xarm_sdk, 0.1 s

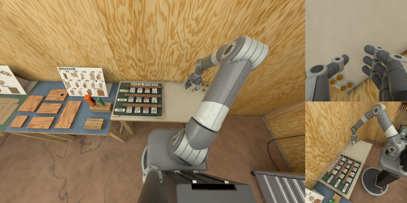R 614 -204 98, 1 -3 -100, 78 62 -1, 35, tips 0 -30 176, 30 28 178, 0 28 178, -30 28 178. Base. Camera 7 157 879, 50 1 -87, 1 -100 0
arm.set_servo_cartesian([613.7, -204.2, 98.4, -179.5, 1.5, 128.3])
arm.set_gripper_position(195)
arm.move_thumb(0.0, -30.2, 176.1)
arm.move_index(30.3, 27.7, 178.1)
arm.move_middle(0.0, 28.0, 178.3)
arm.move_ring(-30.3, 27.8, 177.9)
base.move(0.0, 0.0, 0.0)

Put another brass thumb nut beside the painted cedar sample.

arm.set_servo_cartesian([608.5, -259.2, 99.3, -179.8, 1.1, 137.3])
arm.set_gripper_position(194)
arm.move_thumb(0.0, -30.1, 176.2)
arm.move_index(30.3, 27.1, 178.3)
arm.move_middle(0.0, 27.9, 178.3)
arm.move_ring(-30.3, 28.0, 177.9)
base.move(0.1, 0.0, 0.0)
